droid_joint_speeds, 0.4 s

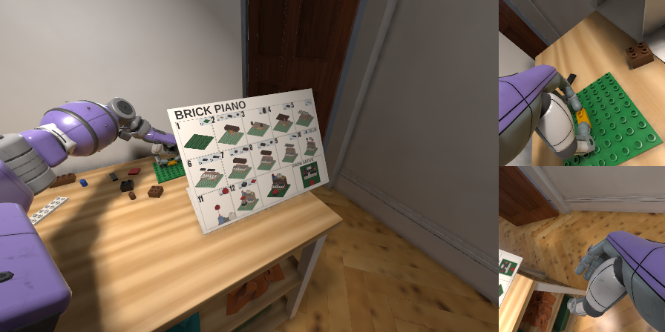R joints 108 74 -37 91 -70 91 -118, 508 -315 271, -14 81 -56, 86 -19 -48, 37, tips 15 21 124, 24 73 125, 6 72 125, -10 40 66. L joints 87 78 -47 53 113 -67 -59, 501 599 20, -1 1 -100, -91 41 1, 11, tips 18 -28 107, 18 -64 108, 6 -44 63, -10 -43 56. Torso joints 259. Base. Head 35 35. Camera 201 50 398, 67 47 -57, 57 -82 0

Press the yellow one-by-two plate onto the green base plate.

[0.00, 0.00, 0.00, 0.00, 0.00, 0.00, 0.00, 0.62, 0.000, 0.000, 0.000, 0.000, 0.000, 0.000, 0.000, 0.000, 0.000, 0.000, 0.000, 0.000, 0.00, -0.03, 0.01, -0.06, 0.03, -0.02, 0.01, 1.00, 0.000, 0.000, 0.000, 0.000, 0.000, 0.000, 0.000, 0.000, 0.000, 0.000, 0.000, 0.000, 0.000, 0.000, 0.000, 0.000, 0.00, 0.00]
